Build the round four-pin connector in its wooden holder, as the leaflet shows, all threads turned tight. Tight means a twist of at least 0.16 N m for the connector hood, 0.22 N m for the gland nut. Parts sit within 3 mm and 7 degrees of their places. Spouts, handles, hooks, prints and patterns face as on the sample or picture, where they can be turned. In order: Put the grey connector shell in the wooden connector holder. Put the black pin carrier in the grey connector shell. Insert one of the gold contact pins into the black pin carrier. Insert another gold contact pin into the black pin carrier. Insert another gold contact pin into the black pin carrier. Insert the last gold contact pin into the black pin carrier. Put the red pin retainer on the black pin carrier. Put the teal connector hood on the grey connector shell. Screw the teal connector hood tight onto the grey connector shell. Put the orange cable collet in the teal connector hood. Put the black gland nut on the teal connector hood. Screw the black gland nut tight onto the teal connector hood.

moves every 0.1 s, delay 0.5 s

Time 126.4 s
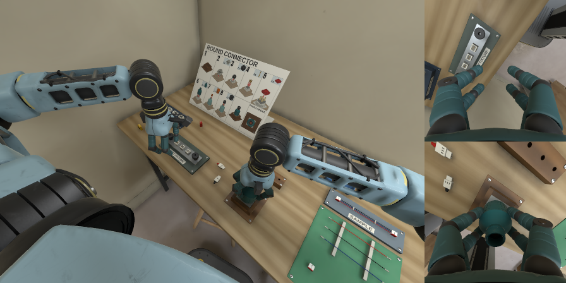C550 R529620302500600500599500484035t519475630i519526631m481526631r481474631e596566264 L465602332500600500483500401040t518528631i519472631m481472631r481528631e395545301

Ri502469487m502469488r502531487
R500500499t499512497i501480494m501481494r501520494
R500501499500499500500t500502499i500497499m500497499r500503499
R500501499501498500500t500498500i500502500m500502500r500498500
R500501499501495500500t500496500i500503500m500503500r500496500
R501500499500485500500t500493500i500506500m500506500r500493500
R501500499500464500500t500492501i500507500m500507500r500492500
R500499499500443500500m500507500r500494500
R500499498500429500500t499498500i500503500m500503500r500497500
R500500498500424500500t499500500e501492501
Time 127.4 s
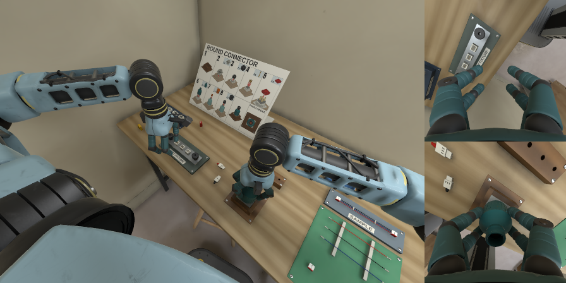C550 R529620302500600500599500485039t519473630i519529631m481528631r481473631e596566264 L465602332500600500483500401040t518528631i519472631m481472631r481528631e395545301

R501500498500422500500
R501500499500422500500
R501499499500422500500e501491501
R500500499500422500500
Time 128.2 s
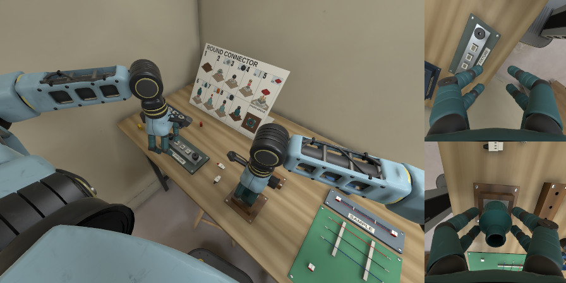C550 R529620302500600500542500591053t518465631i519535631m481535631r481465631e596563264 L465602332500600500483500401040t518528631i519472631m481472631r481528631e395545301

R501500499500421500500
R500499499500421500500
R500499499500422500500e500493501
R500499499500422500500
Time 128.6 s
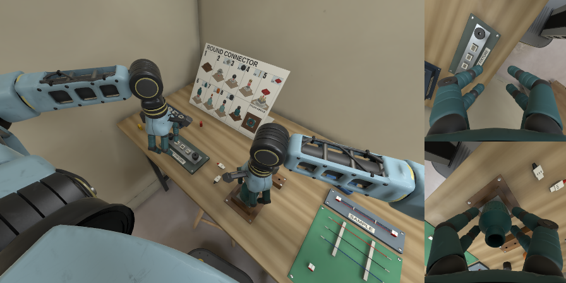C550 R529620302500600500457500590053t518465631i519535631m481535631r481465631e596561264 L465602332500600500483500401040t518528631i519472631m481472631r481528631e395545301

R500500498501422500500
R500500498501422500500
R500500498501422500500
R501499499500421500500e499495501
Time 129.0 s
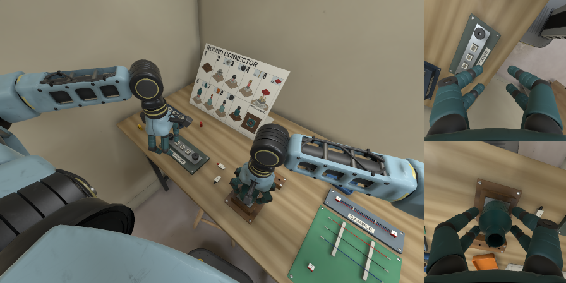C550 R529620302500600500403500525053t518465631i519535631m481535631r481465631e596560264 L465603332500600500483500401040t518528631i519472631m481472631r481528631e395545301

R501499499500421499500
R500499499500421499500
R500500499501422500500
R500500499501422500500e499496501
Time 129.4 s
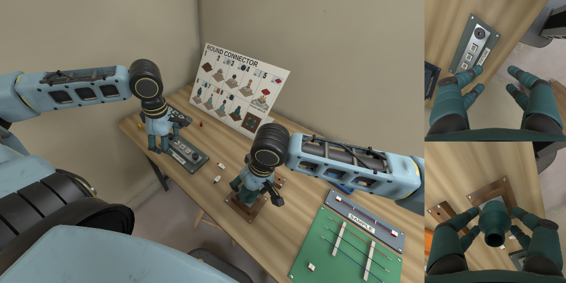C550 R529620302500600500419500442053t518465631i519535631m481535631r481465631e596558264 L465602332500600500483500401040t518528631i519472631m481472631r481528631e395545301

R501500499501422500500
R501499499500431500500
R500499498500453500500
hold
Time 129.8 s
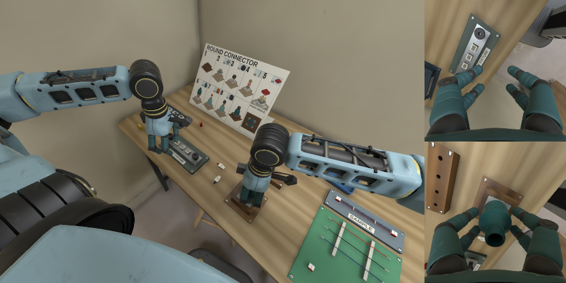C550 R529620302500600500493500400053t518465631i519535631m481535631r481465631e596557265 L465603332500600500483500401040t518528631i519472631m481472631r481528631e395545301

hold
hold
hold
Rt500504500i500497500m500497500r500504500
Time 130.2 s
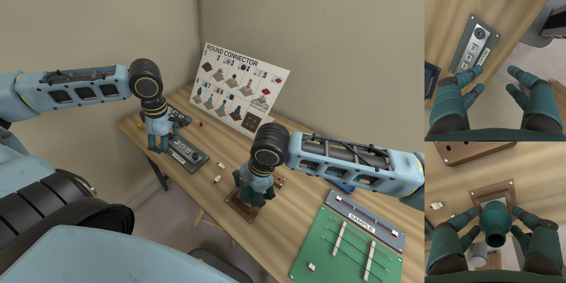C550 R529619302500600500569500427053t518465631i519535631m481535631r481465631e596555265 L465602332500600500483500401040t518528631i519472631m481472631r481528631e395545301

Rt500505500i500495500m500495500r500505500
hold
Rt500505500i500495500m500495500r500505500
Rt500505500i500495500m500495500r500505500
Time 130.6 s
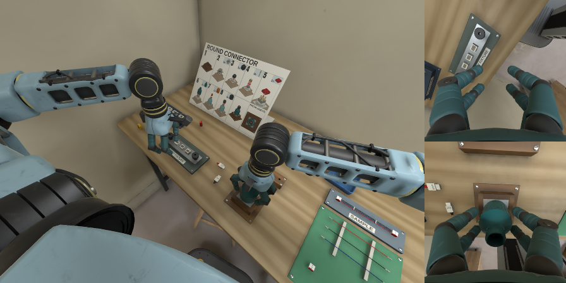C550 R529619302500600500578500437053t518466631i519535631m481535631r481465631e596555265 L465602332500600500483500401040t518528631i519472631m481472631r481528631e395545301

Rt500505500r500505500
Rt500499500i500501500m500495500r500505500
Rt500502500i500496500m500497500r500503500
Rt500511497i500483496m500484496r500515496
Rt500520494i500471491m500473491r500527491
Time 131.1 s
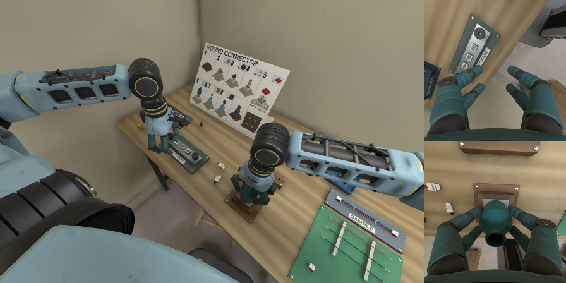C550 R529619302500600500578500437043t518471631i519530631m481530631r481470631e596555265 L465602332500600500483500401040t518528631i519472631m481472631r481528631e395545301

Rt500521492i500469488m500469488r500530487
Rt500515496i500478493m500478493r500522493
Ri500478493r500521493
Ri500477493
hold
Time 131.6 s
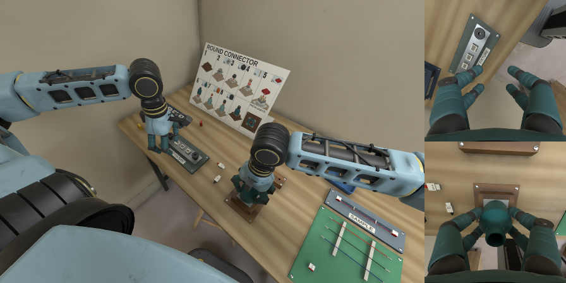C550 R529619302500600500578500437038t518473631i519528631m481527631r481474631e596555265 L465602332500600500483500401040t518528631i519472631m481472631r481528631e395545301

hold
R501500499500523500500
R501501499500545500500e500500500
R501501499500564500500
R501501499500570500500t500516495i500474491m500475491r500524491
R501501499500573500500t500518494i500471489m500472489r500527489
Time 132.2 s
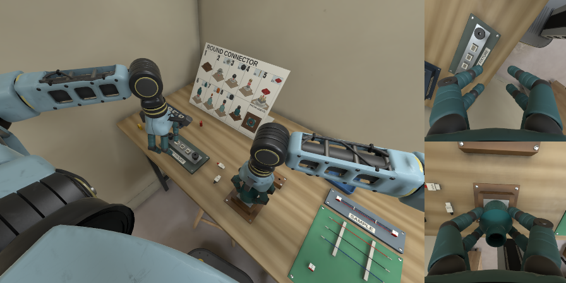C550 R529619302500600500578500437037t519474630i519528631m481527631r481475631e596555265 L465602332500600500483500401040t518528631i519472631m481472631r481528631e395545301

R501500499500573500500t500520493i500468487m500469487r500530487e500502500
R501500499500574500500
R500500499500574500500
R500500498500574500500
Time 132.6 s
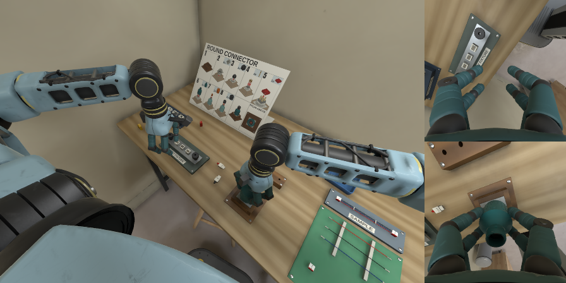C550 R530620302500600500531500405037t519474630i519528631m481527631r481475631e596556265 L465602332500600500483500401040t518528631i519472631m481472631r481528631e395545301

R500500498500574500500
R500500498500573500500e501503499
R500500498500573500500
R500500499500573501500
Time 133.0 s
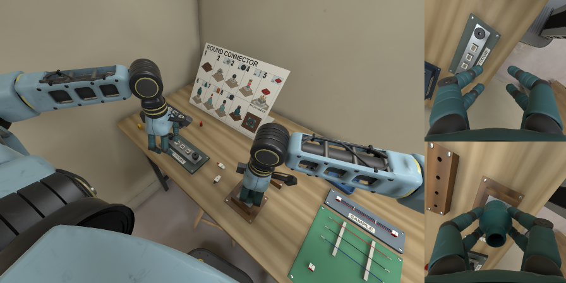C550 R530620302500600500451500413036t519475630i519527631m481526631r481475631e596557265 L465602332500600500483500401040t518528631i519472631m481472631r481528631e395545301

R500500499500574501500
R500500499500574501500e499505500
R500500499500574500500
R500500499500574500500
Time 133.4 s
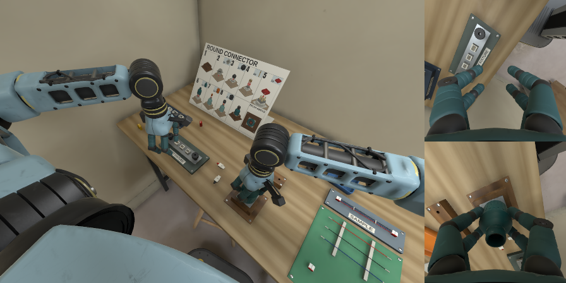C550 R529620302500600500403500476036t519474630i519527631m481526630r481475631e596559264 L464602332500600500483500401040t518528631i519472631m481472631r481528631e395545301

R500500499500573500500
R500500499500573501500e500506499
R500500499500573501500
R500500499500574501500
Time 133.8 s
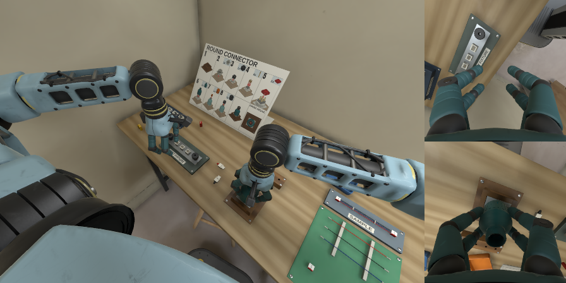C550 R529621302500600500417500555036t519474630i519527631m481526630r481475631e596560264 L464603332500600500483500401040t518528631i519472631m481472631r481528631e395545301

R500500500500574500500e499505500
R500500500500574500500
R500500500500574500500
R500500500501574500500
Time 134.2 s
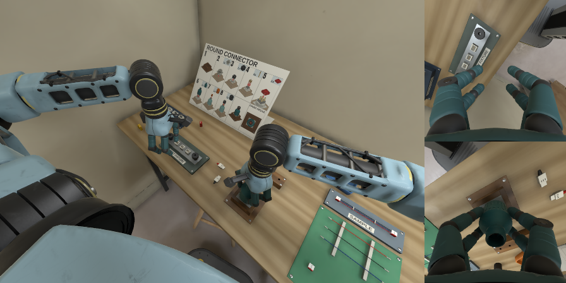C550 R529621302500600500484500599036t519474630i519527631m481526630r481475631e596562264 L464603332500600500483500401040t518528631i519472631m481472631r481528631e395545301

R500500500501574500500e500506499
R500500500501573500500i501469487m501469487r501530487
R500500499500570501500i501468487m501469487r501530487
R500500499500551501500i501468487m501469487r501530487
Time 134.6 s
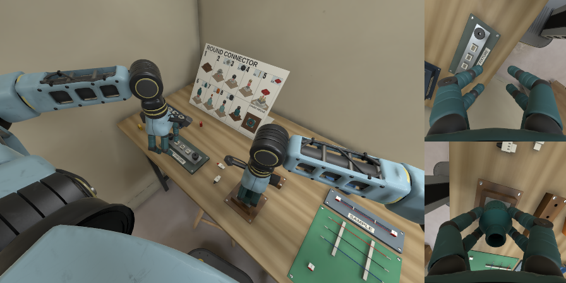C550 R529620302500600500562500579036t519475630i519527631m481526630r481475631e596564264 L464602333500600500483500401040t518528631i519472631m481472631r481528631e395545302

Ri501468487m501469488r501530487
Rt499520494i501468487m501469488r501530487
Ri502468487m502469487r502530487
Rt499514496i502477492m502477492r502522492
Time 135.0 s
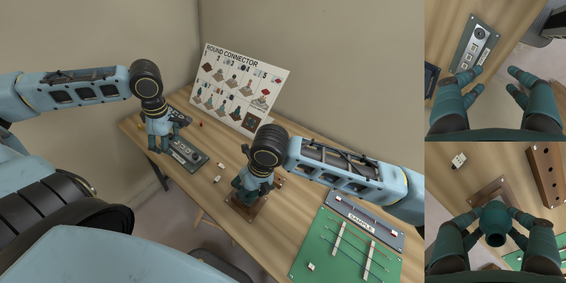C550 R529620302500600500600500509036t519475630i519527631m481526630r481475631e596567264 L464602332500600500483500401040t518528631i519472631m481472631r481528631e395545302

Rt499513497i502478493m502478493r502521493
Rt499507498i501488497m501489497r501511497
R501500499500499500500t500501500i500499500m500499500r500501500
R501500499500497500500t500498500i500502500m500502500r500498500
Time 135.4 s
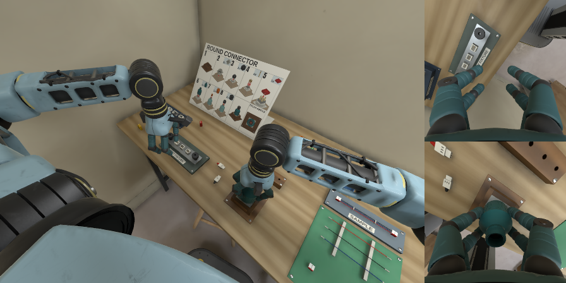C550 R529620302500600500599500484037t519474630i519527631m481526631r481475631e596568263 L465602332500600500483500401040t518528631i519472631m481472631r481528631e395545301

R501499499500494500500t500496500i500504500m500504500r500496500
R501499499500481500500t500493500i500506500m500507500r500492500
R500499499501459500500t500493500i500507500m500507500r500492500e501492501
R500499499501440500500i500504500m500504500
R500499499501428500500t500498500i500501500r500497500
R500499499500424500500
R501499499500422500500
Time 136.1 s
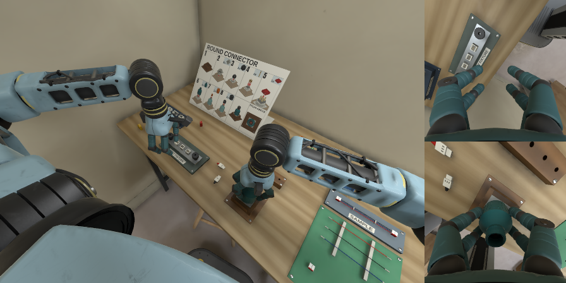C550 R530620302500600500599500489043t519471631i519531631m481530631r481472631e596567263 L465602332500600500483500401040t518528631i519472631m481472631r481528631e395545301

R501499499500422500500e500490502
R501500499501422500500
R500500498500422500500
R500499499500422500500
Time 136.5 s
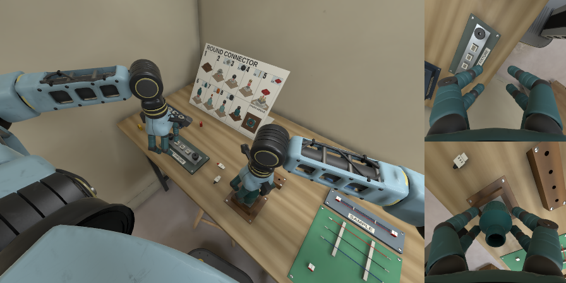C550 R529620302500600500586500550054t519465631i519535631m481534631r481465631e596565264 L465603332500600500483500401040t518528631i519472631m481472631r481528631e395545301

R500499499500421500500
R500500499500421500500e500493501
R501500499501421500500
R501500499501422500500
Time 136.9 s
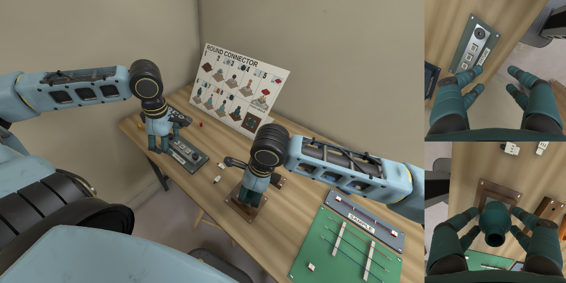C550 R530620302500600500517500599053t519465631i519535631m481534631r481465631e596562264 L465602332500600500483500401040t518528631i519472631m481472631r481528631e395545301

R501499499501422500500
R500499498500422499500
R500499498500422499500e500493501
R500500499500422499500
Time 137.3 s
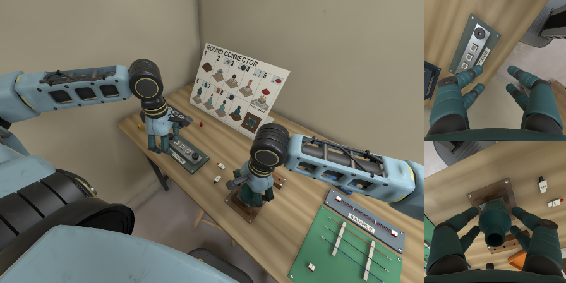C550 R529620302500600500435500576053t519465631i519535631m481534631r481465631e596560264 L465602332500600500483500401040t518528631i519472631m481472631r481528631e395545301

R500500499500422500500
R500499499500422500500
R500499498500422500500e499496501
R501499499501422500500
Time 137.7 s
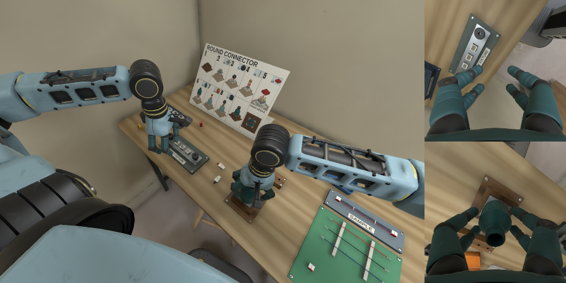C550 R529620302500600500400500499053t519465631i519535631m481534631r481465631e596559264 L465603332500600500483500401040t518528631i519472631m481472631r481528631e395545301

R500500499501421500500
R501500499501421500500e499495501
R501500499500422500500
R501499499500422500500
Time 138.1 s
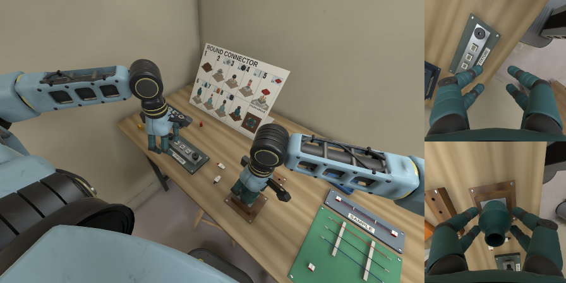C550 R529620302500600500437500422053t519465631i519535631m481534631r481465631e596558265 L465602332500600500483500401040t518528631i519472631m481472631r481528631e395545301

R500499498500435500500
R500499498501458500500
hold
hold
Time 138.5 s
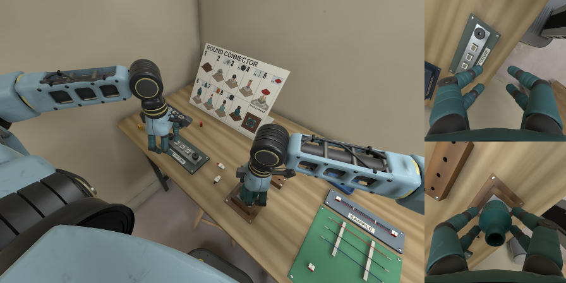C550 R529620302500600500520500402053t519465631i519535631m481534631r481465631e596556265 L465602332500600500483500401040t518528631i519472631m481472631r481528631e395545301

hold
hold
R500500499500500500500t500505500i500495500m500495500r500505500
hold
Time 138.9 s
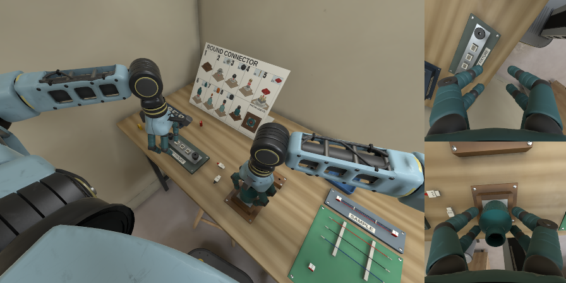C550 R529620302500600500576500435053t519465631i519535631m481534631r481465631e596556265 L465602332500600500483500401040t518528631i519472631m481472631r481528631e395545301

Ri500495500r500505500
Rt500505500i500495500m500495500r500505500
Ri500495500m500495500r500505500
Rt500504500i500500501r500505500
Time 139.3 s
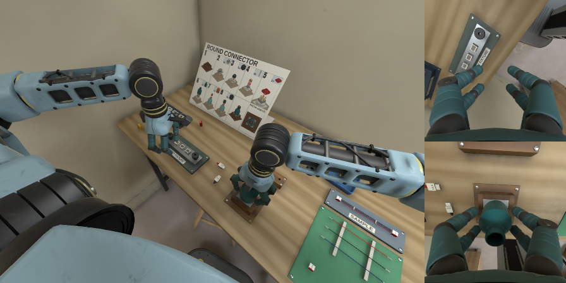C550 R529620302500600500578500437052t519466631i519534631m481534631r481466631e596556265 L465602332500600500483500401040t518528631i519472631m481472631r481528631e395545301

Rt500499500i500501500m500501500r500501500
Rt500507498i500487497m500488497r500512497
Rt500515496i500474492m500476493r500524493
Rt500522493i500465486m500466487r500532487
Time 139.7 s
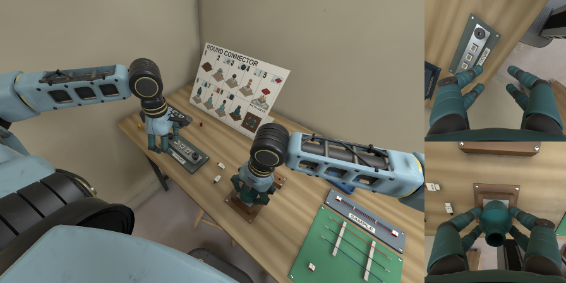C550 R529620302500600500578500437042t519471631i519529631m481529631r481472631e596556265 L465602332500600500483500401040t518528631i519472631m481472631r481528631e395545301

Ri500467487
Rm500470488
hold
Rm500470488
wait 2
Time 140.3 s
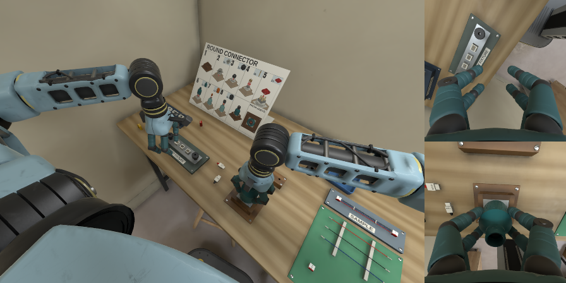C550 R529620302500600500578500437037t520474630i519527631m481526631r481474631e596556265 L465602332500600500483500401040t518528631i519472631m481472631r481528631e395545301

R501500499500523500500e500498500
R501500499500546500500
R501500499500564500500
R501500499500571500500
R501500499500573500500e500502500
R501500499500573500500
R501500499500573500500
R500500499500573500500
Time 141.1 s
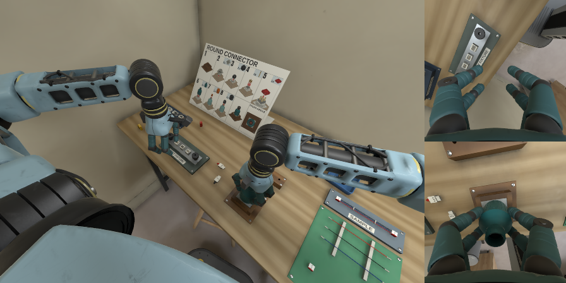C550 R529621302500600500549500413037t520474630i519527631m481526631r481474631e596556265 L465603332500600500483500401040t518528631i519472631m481472631r481528631e395545301

R500500499500574500500
R500500499500574500500e500502500
R500500498500574501500
R500500499500574501500
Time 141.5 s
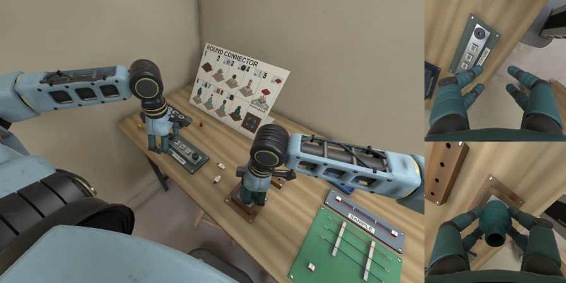C550 R530620302500600500470500405037t520474630i519527631m481526631r481475631e596557265 L465602332500600500483500401040t518528631i519472631m481472631r481528631e395545301

R500500499500574500500
R500500499500573500500
R500500498500573500500e499504500
R500500499500573501500
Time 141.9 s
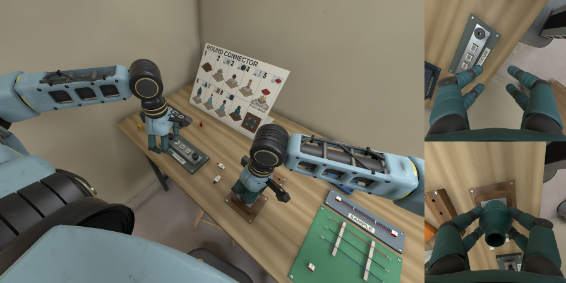C550 R529620302500600500410500457037t520474630i519527631m481526631r481474631e596558265 L465602332500600500483500401040t518528631i519472631m481472631r481528631e395545301

R500500499500574501500
R500500499500574501500
R500500499500574500500e499505500
R500500499500574500500
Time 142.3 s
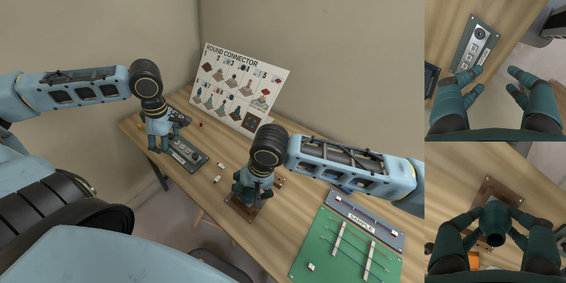C550 R529620302500600500407500537037t520474630i519527631m481526631r481474631e596560264 L464602332500600500483500401040t518528631i519472631m481472631r481528631e395545301

R500500499500574500500
R500500499500573500500
R500500499500573500500e500506499
R500500499500574500500
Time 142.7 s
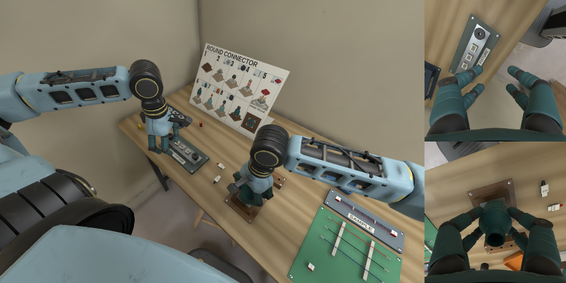C550 R529621302500600500464500593037t520474630i519527631m481526631r481474631e596562264 L464603332500600500483500401040t518528631i519472631m481472631r481528631e395545301

R500500500501574500500
R500500500501574500500
R500500500501574500500e500508498
R500500499500570501500t498519494i501468487m501470488r501530488
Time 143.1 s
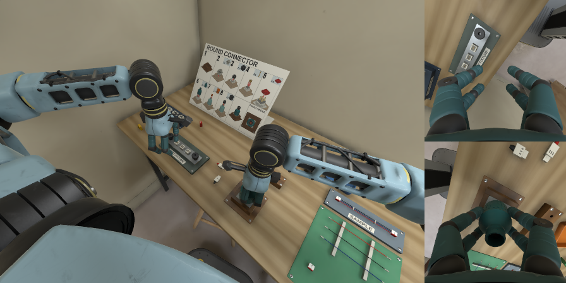C550 R529621302500600500544500590037t520474630i519527631m481526631r481474631e596564264 L464602332500600500483500401040t518528631i519472631m481472631r481528631e395545301

R500500499500551501500i501468487m501470488r501530488
Ri501468487m501470488r501530488
Rt499519494i501468487m501470488r501530488
Ri501468487m501470488r501530488
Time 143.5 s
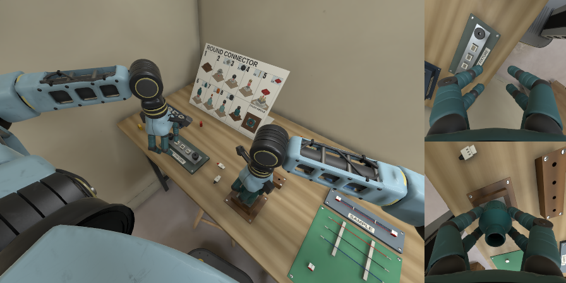C550 R529621302500600500596500528037t520474630i519527631m481526631r481474631e595567264 L464602333500600500483500401040t518528631i519472631m481472631r481528631e395545302

Ri501468487m501470488r501530488
Ri501468487m501470488r501530488
Rt499510497i501483495m501484495r501516495
R500500499500499500500t499500500i500501500m500501500r500501500
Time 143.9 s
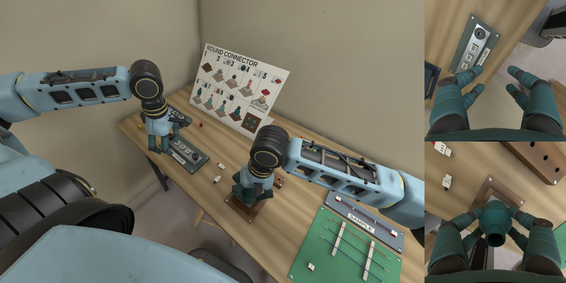C550 R529621302499600500599501485037t519474630i519527631m481526631r481474631e595569263 L464603332500600500483500401040t518528631i519472631m481472631r481528631e395545301

R500499499500497500500t500498500i500502500m500502500r500498500
R500499499500494500500t500496500i500504500m500504500r500496500
R501499499501481500500t500494500i500505500m500506500r500492500
R501499499501460500500t500493501i500506500m500507500r500492500
R501499499501441500500t500496501i500504500r500494500e501490502
R500499499500430500500i500502500m500502500r500498500
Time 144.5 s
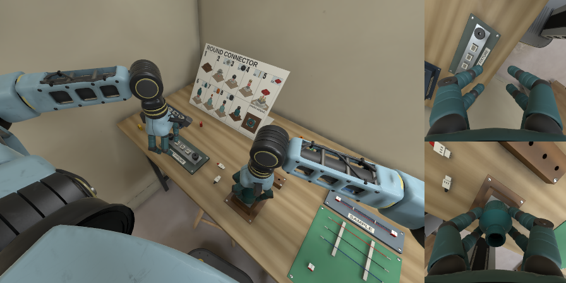C550 R529621302500600500599500485041t519472630i519530631m481528631r481473631e595568263 L465603332500600500483500401040t518528631i519472631m481472631r481528631e395545301

R500499499500425500500
R500499499500424500500i500499500
R501499499500423500500
R501500499500423500500e501491501
